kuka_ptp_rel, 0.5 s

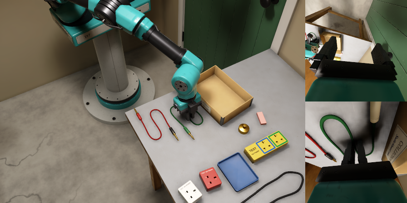R joints -13 75 48 -28 55 33, 859 -76 15, 17 -2 -98, 10 99 0, 11. L joints -13 20 98 -21 68 22, 580 259 331, 0 0 -100, 0 100 0, 94. Camera 1375 -549 1051, -51 31 -80, 58 81 -5

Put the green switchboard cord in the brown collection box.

R: PTP_REL {A1 -0.02, A2 -0.04, A3 0.11, A4 -0.03, A5 -0.06, A6 0.07}
R: GRIP(0.0)
L: PTP_REL {A1 0.05, A2 -0.03, A3 0.02, A4 0.00, A5 0.00, A6 -0.06}
